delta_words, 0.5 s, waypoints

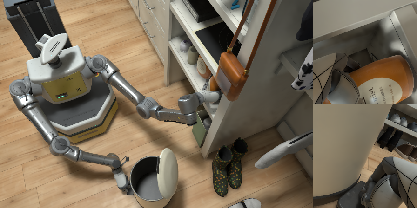R -197 1794 395, 29 95 -15, 21 -22 -95, 0, tips 23 48 87, 19 52 134, 6 47 80, -11 43 72. L 289 1192 779, 28 31 91, -96 0 29, 54, tips 12 -12 134, 25 -84 135, 7 -81 135, -11 -78 131. Camera 1823, -1 87 49, 100 1 0

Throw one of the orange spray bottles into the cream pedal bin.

R left 1 down 8 away 1 tipaway 0 open 1t500500500i499505501m500500500r500500500 L left 1 up 6 near 2 tipaway 0 close 16t501479497i499513498m500508498r500504499
